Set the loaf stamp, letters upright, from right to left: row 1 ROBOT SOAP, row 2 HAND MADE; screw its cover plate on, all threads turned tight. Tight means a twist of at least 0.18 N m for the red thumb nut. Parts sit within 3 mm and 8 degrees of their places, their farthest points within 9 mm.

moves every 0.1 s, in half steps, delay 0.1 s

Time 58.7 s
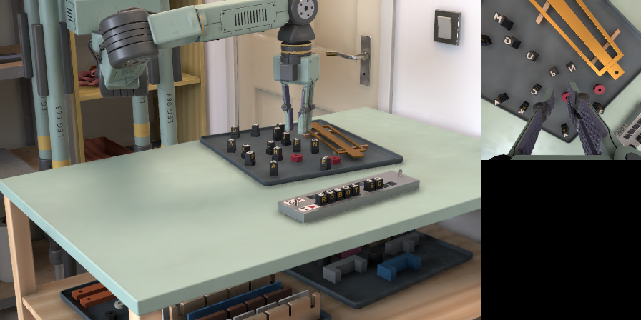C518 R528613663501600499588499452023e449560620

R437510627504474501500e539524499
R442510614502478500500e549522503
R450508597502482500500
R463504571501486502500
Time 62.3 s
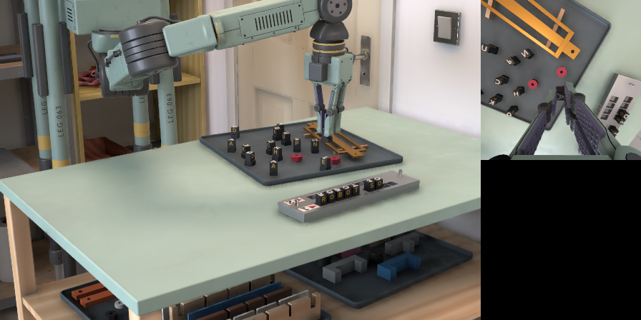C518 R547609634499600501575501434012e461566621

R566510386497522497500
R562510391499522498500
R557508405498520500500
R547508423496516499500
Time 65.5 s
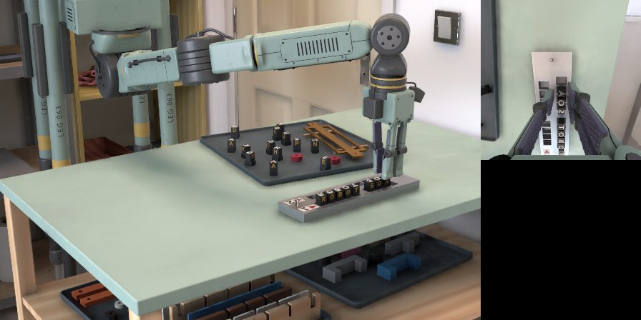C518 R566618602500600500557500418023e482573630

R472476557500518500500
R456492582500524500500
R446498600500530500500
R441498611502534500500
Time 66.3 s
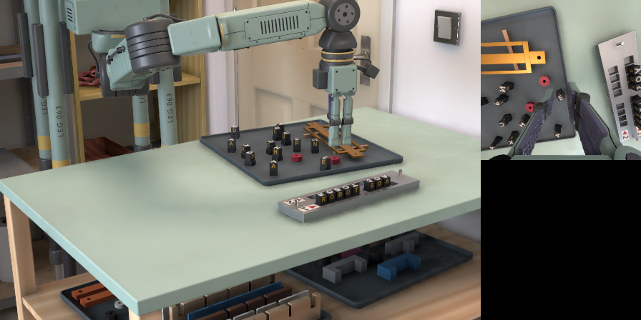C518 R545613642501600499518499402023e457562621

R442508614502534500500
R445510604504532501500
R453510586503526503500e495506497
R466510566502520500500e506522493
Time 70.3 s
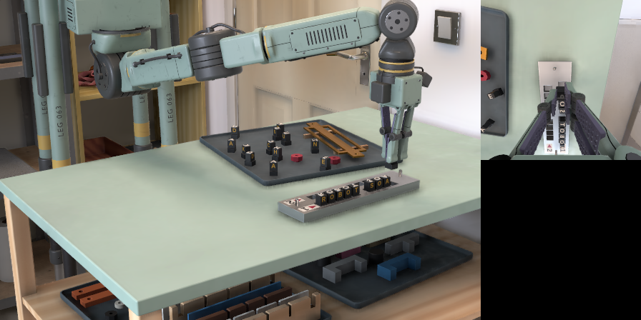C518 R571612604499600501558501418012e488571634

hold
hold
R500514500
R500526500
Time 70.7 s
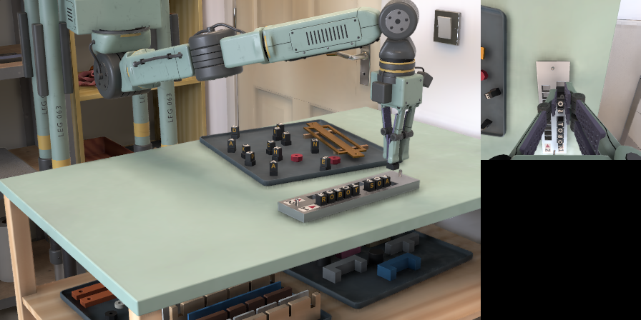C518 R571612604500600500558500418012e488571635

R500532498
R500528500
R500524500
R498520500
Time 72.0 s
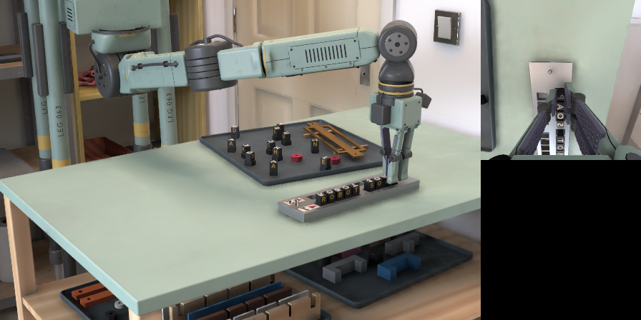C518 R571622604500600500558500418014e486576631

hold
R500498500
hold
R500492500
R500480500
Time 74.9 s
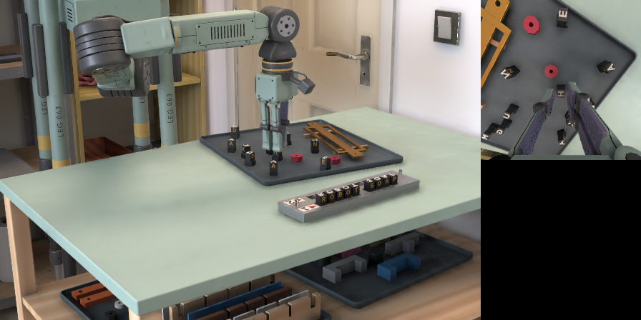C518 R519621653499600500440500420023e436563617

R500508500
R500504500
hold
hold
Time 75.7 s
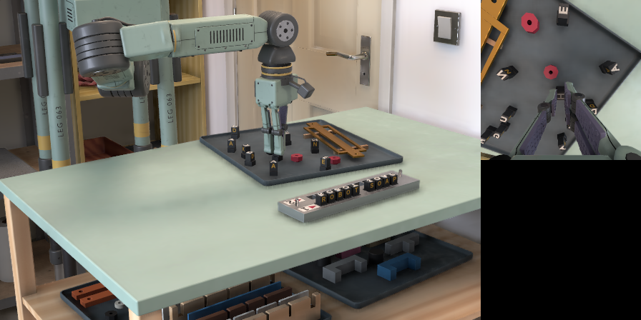C518 R519623653500600500440500420012e436564617

R500468500
R501446496500498500500
R503434488500494500500e503482507
R506446464500480502500
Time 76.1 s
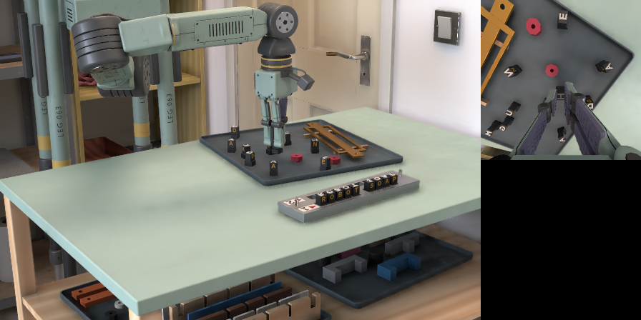C518 R519617653500600500440501420012e435561618

R513468437500466502500
R519486400500446500500
R523496374500432498500
R527502358500422500500
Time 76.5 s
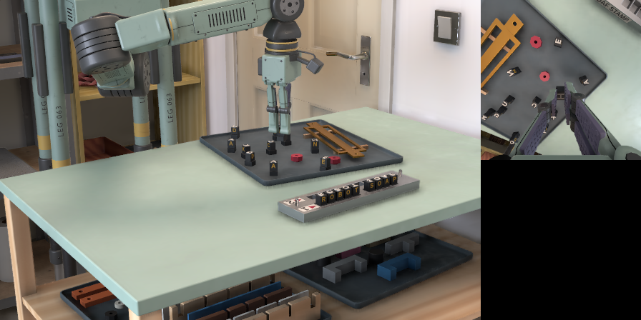C518 R521608640500600501461500408012e436563617

R528504353498420500500e519508498
R528506356496420499500e526500502
R525508360497422497500
R523514376497432497500
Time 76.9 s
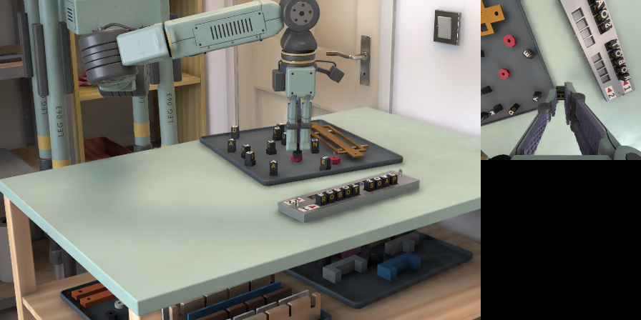C518 R527609611499600502516502401012e440568616

R517516401496446499500
R513510435496464499500
R510506459498478500500
R505504481498490500500
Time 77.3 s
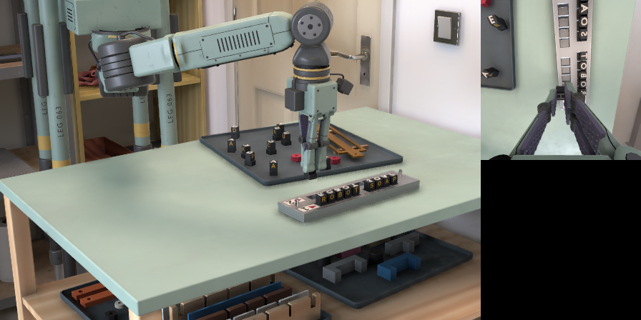C518 R531612590500600501553501416012e448571616

R501502494498496500500
hold
hold
R500512500
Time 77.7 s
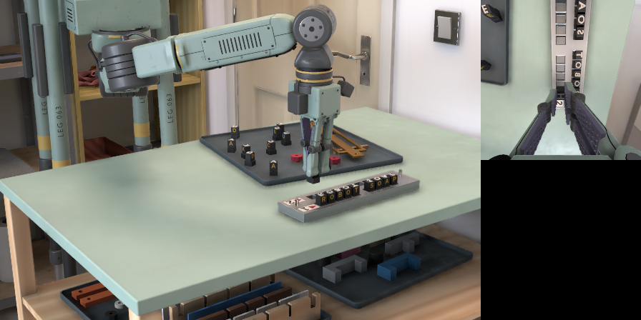C518 R532612588500600500558500418012e449571616

R500524500
R500532500
R500530502
R500524502
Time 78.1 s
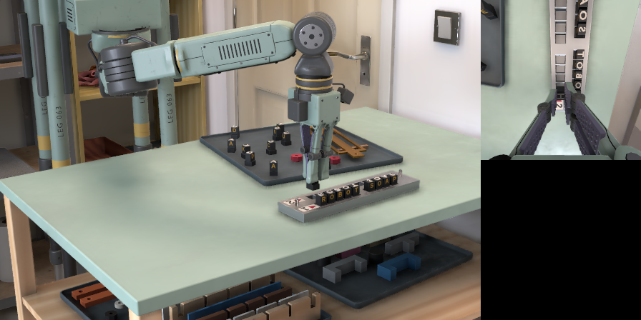C518 R532616588500600500558500418012e448573615

R500518500
R500516498
R500516500
R500514500
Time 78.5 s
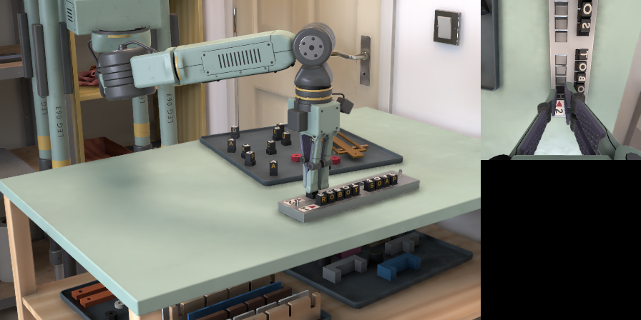C518 R532620588500600500557500418012e447576615

R500508500
hold
hold
R500502500500500500511
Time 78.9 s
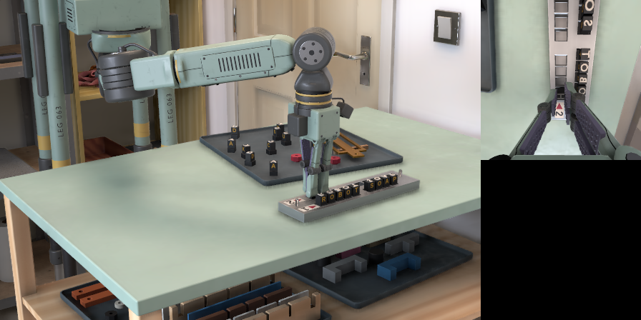C518 R532622588500600500557500418012e447576615

hold
hold
hold
R500492500
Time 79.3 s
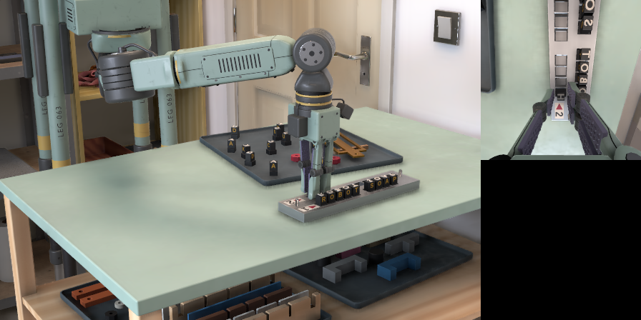C518 R532622588500600500557500418023e447576615

R500480500
R497466503500496500500
R492456515500488500500
R485460536500472500500
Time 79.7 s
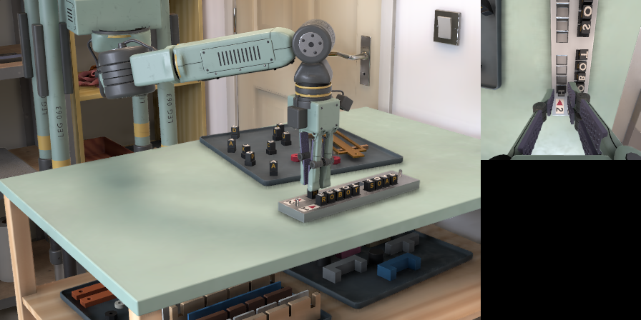C518 R532617588500600500559500419023e447575615

R475476562500452500500e457478500
R464492584500432500500e440476500
R455498604502416500500e436488499
R450500618502408500500
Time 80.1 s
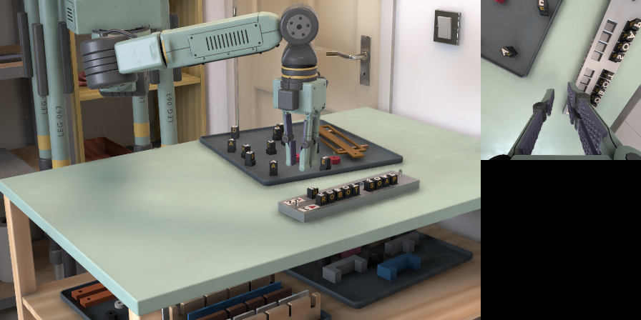C518 R525613602500600499586499448023e439570615

R450502618502406500500e444498501
R447500619502404500500e449486507
R447500619501404502500e460492505
R447504621501404502500
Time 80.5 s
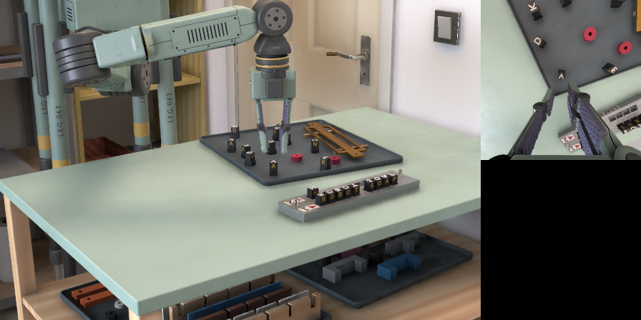C518 R513613630501600499597500522023e425568616

R449504622504404501500e479506501
R450506618504406501500e482490506
R449508620501406502500
R454510606501416502500
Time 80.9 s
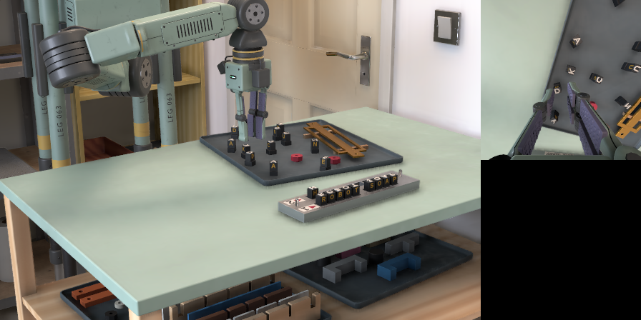C518 R503614651501600499568500573023e421568616

R462512592502428500500
R472508565504446501500
R481506545502464500500
R490502524502480500500
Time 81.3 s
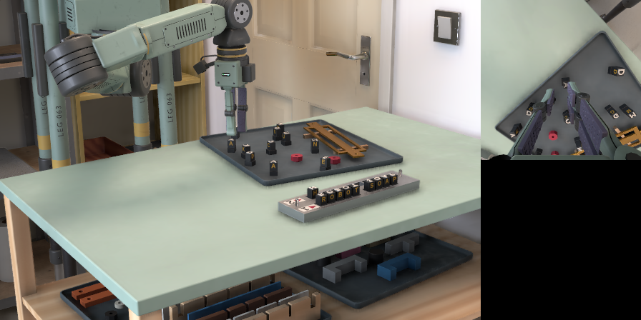C518 R495616669501600499525500597023e425572615

hold
hold
hold
R500518502
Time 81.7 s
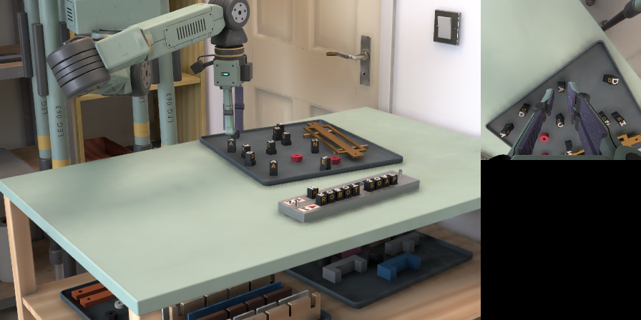C518 R494616670500600500522500598023e425572614

R500534502
R500536502
R500524500500500500486
R500512500
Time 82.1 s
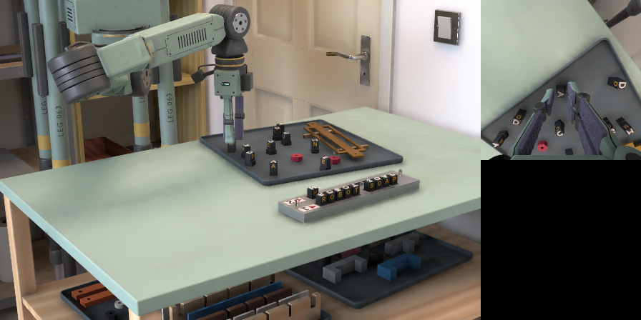C518 R494622671500600500522500598023e425575614

R500506500
hold
R500502500
hold
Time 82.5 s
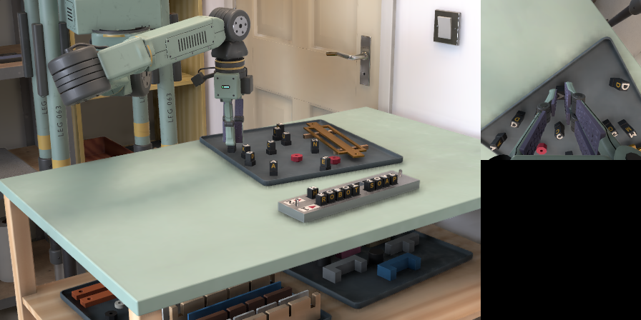C518 R494623671500600500522500598012e425576614

R500502500500500500496
R500500500
R500486500
R500468500
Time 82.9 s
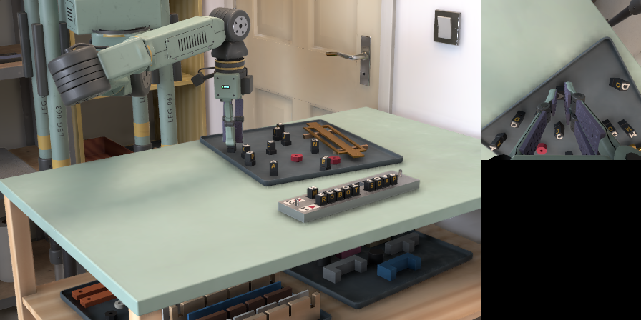C518 R494623671500600500522500598012e425576614

R501446496500502500500
R504436491500506500500
R515446471500524502500e493460511
R527468447500544502500
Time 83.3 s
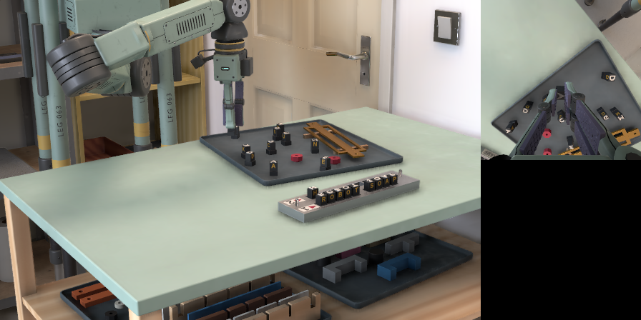C518 R495611669500600500526500597012e425571615

R542486417500568500500
R551496397500584500500
R559500380500598500500
R562502375498602500500
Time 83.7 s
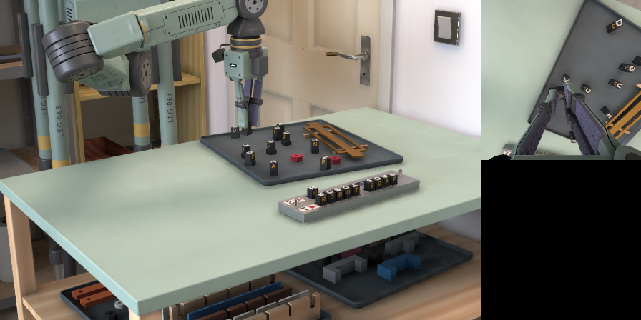C518 R504609651499600501570500571012e423565617

R562502377496600499500
R562502377496600499500
R562502375496604499500
R563506373496604499500
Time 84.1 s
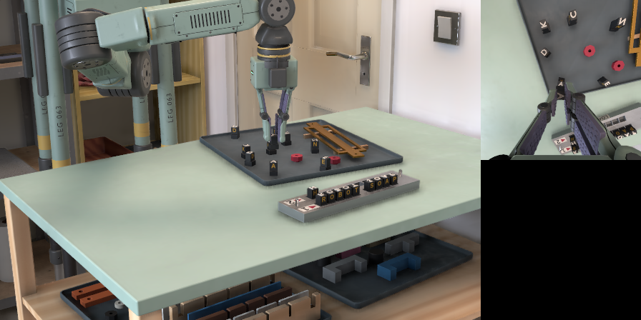C518 R519609623499600502600501497012e430559618

R562508377496600499500
R559512380498598500500
R550512399496584499500
R542512417496568499500
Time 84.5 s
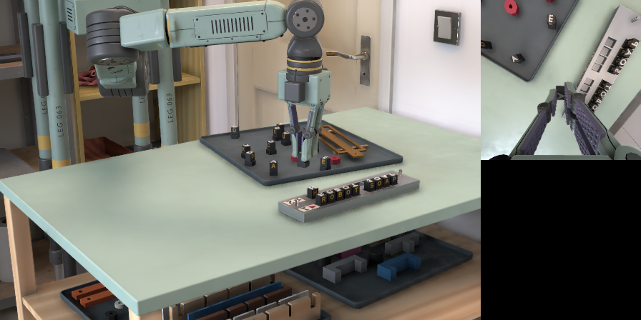C518 R531611599499600502575502434012e445560619

R529508447496546499500
R518506467498528500500
R508504485498514500500
hold
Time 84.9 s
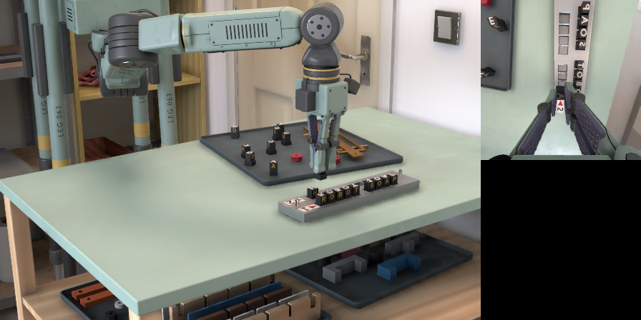C518 R536612591500600501558501419012e451561620

hold
hold
R502512499
R502524499
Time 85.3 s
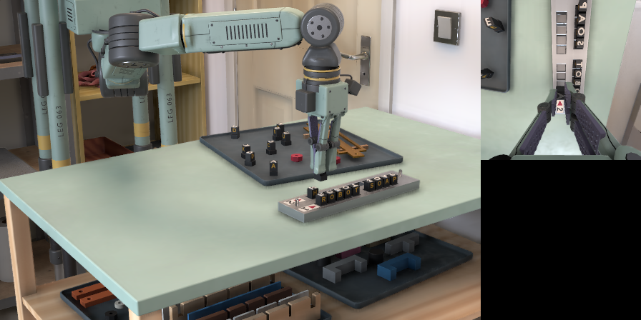C518 R536612591500600500557500418012e451561620

R500532500
R500528500
R500524500
R500520500
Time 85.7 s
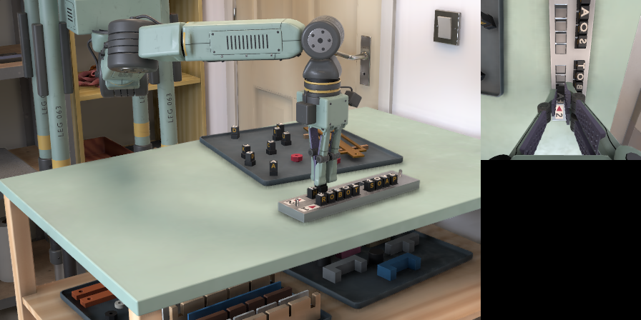C518 R536618590500600500557500418012e450563619

R500518500
R500514500
R500510500
R500506500
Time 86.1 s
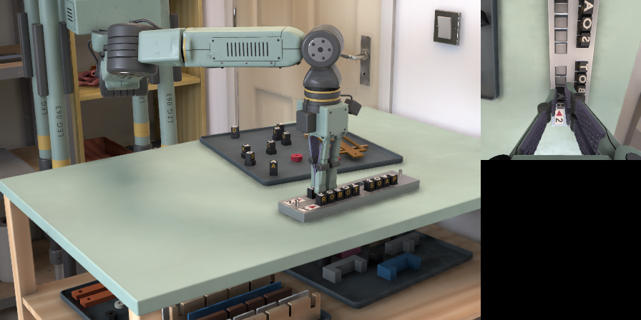C518 R536622590500600500557500418012e450565618

hold
hold
R500502500500500500511
hold
hold
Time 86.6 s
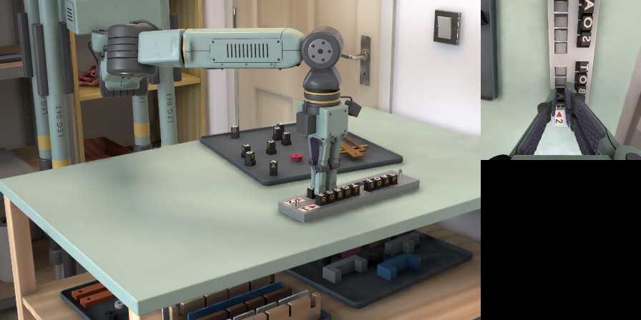C518 R536622590500600500557500418013e450565618

hold
R500496500
R500486500
R500472502
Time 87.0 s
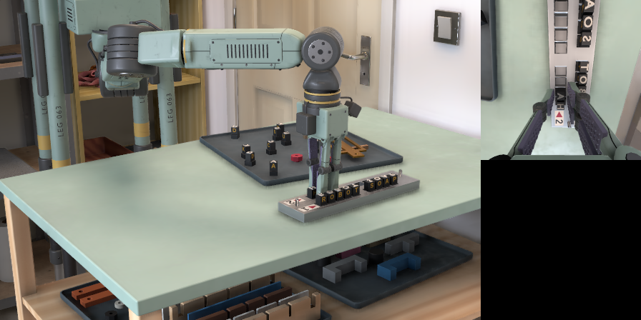C518 R536622590500600500557500418023e450565618

R502460511500502500500
R502458525500506500500
R504470552500512500500e491468510
R504486579500518500500e485482505
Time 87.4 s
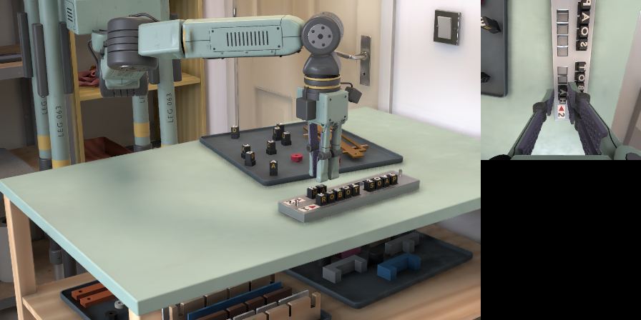C518 R536615593500600500556500417023e450562619

R507496602500522500500e486498499
R509500617502524500500e492500498
R509500629502526500500e501508496
R509500627502528500500e508502500
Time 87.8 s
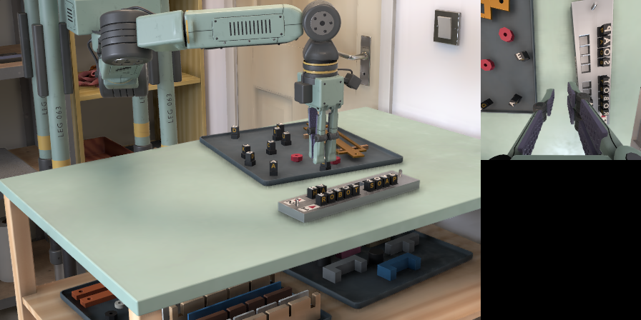C518 R537613613500600500543500410023e447559620

R510504626502528500500e518502502
R510502626502526500500e528508503
R509508629502526500500e536506506
R509510619502526500500e538496511
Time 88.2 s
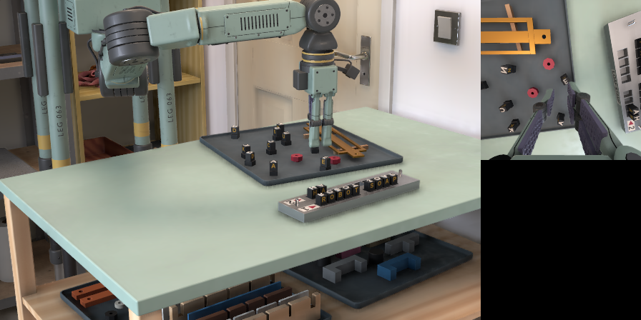C518 R538613643500600500522500403023e452560620

R508510607502524500500e544512506
R507508582502518500500e540520503
R505508557502512500500e528514503
R502506535500508500500
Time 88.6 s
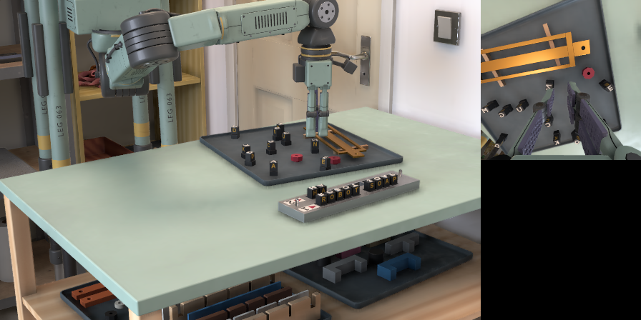C518 R539615661500600500508500400023e459562622

R501502515
hold
hold
R500500500
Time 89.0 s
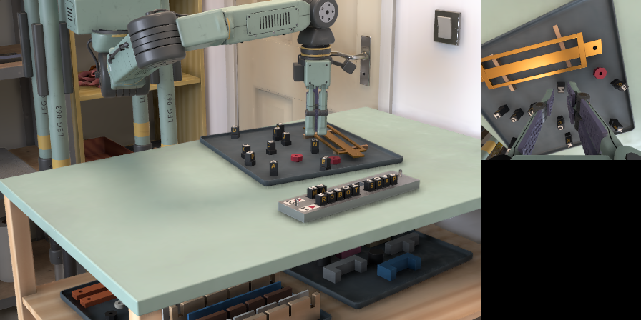C518 R540616666500600500505500400023e461561622

R500502500
R500518500
R500532500
R500534500
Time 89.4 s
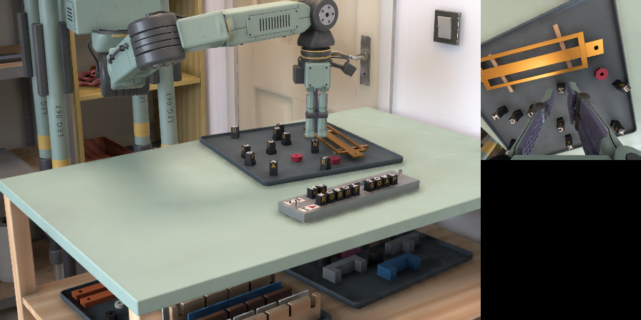C518 R540618666500600500505500400023e461562622

R500524500500502500486
R500514500
R500506500
R500502500
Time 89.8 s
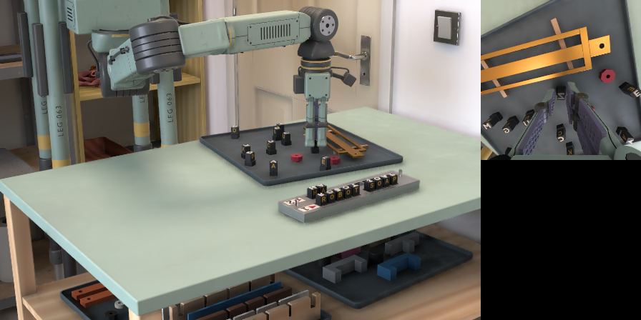C518 R540623666500600500504500400016e461564621

hold
R500502500500498500495
hold
R500502500500500500504
